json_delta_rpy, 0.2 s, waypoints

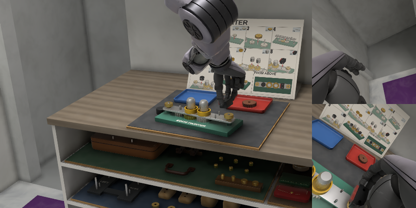R 298 -513 115, 0 0 -100, 88 -48 0, 39, tips 15 20 124, 23 73 125, 5 73 125, -12 42 56, -28 40 51. L 592 424 230, 0 0 -100, -100 0 0, 96, tips 15 12 123, 26 -105 124, 5 -106 125, -16 -106 122, -40 -102 103. Base. Camera -985 -478 599, 92 13 -36, 11 -99 -7

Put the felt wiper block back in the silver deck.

{"right": {"position": {"x": 13.5, "y": 23.8, "z": -15.4}, "rotation": {"roll": 0.2, "pitch": 0.1, "yaw": 0.1}, "grip": 0.25, "thumb": {"thumb_x": 1.9, "thumb_y": 21.0, "thumb_z": -4.9}, "index": {"index_x": -1.0, "index_y": -11.5, "index_z": -2.2}, "middle": {"middle_x": 0.0, "middle_y": -11.4, "middle_z": -3.3}, "ring": {"ring_x": 0.1, "ring_y": 0.0, "ring_z": -0.1}, "little": {"little_x": 0.3, "little_y": -0.3, "little_z": 0.8}}, "left": {"position": {"x": -0.2, "y": 0.3, "z": 0.1}}, "base": {"forward": 0.0, "left": -0.1, "turn_left": 0.0}}
